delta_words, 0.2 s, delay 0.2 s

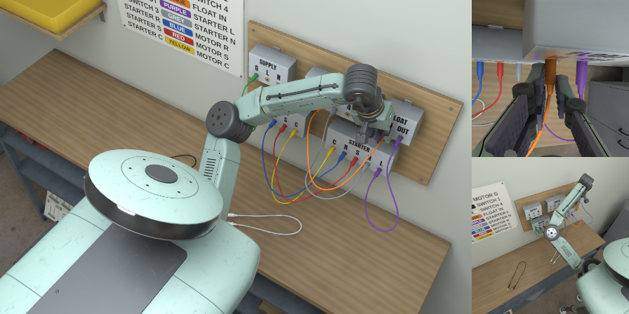R 356 1006 896, 40 90 19, 82 -26 -51, 10. Base. Camera 1410, -1 77 64, 100 1 0

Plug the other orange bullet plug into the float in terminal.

R left 1 near 1 tipaway 0 open 10
